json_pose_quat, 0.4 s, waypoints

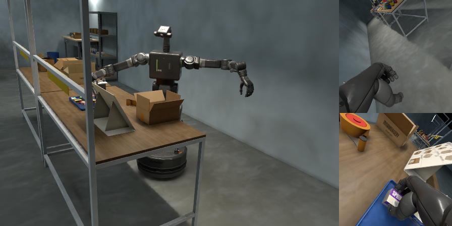R 460 -459 812, 0 0 -100, 61 79 0, 37, tips 16 19 124, 21 72 125, 4 71 125, -13 70 122, -28 69 110. L 407 693 980, -6 -5 -100, -76 -64 7, 40, tips 15 -19 124, 21 -74 126, 4 -75 125, -13 -75 121, -27 -77 109. Base. Camera 2499 445 1491, -93 -15 -32, -17 98 5
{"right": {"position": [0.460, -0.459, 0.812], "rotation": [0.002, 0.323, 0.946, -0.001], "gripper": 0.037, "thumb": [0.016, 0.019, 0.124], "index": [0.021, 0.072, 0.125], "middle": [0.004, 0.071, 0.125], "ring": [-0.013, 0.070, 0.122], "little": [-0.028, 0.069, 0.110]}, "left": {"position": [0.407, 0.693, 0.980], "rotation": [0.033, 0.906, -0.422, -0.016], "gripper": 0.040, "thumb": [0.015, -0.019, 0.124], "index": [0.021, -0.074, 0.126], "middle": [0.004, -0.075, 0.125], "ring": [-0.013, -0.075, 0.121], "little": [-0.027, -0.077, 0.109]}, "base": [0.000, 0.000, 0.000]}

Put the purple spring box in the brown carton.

{"right": {"position": [0.460, -0.459, 0.852], "rotation": [0.001, 0.328, 0.945, -0.002], "gripper": 0.022, "thumb": [0.016, 0.032, 0.122], "index": [0.021, 0.064, 0.123], "middle": [0.004, 0.068, 0.124], "ring": [-0.012, 0.068, 0.121], "little": [-0.028, 0.067, 0.110]}, "left": {"position": [0.407, 0.692, 0.980], "rotation": [0.036, 0.904, -0.425, -0.014], "ring": [-0.013, -0.075, 0.122]}}
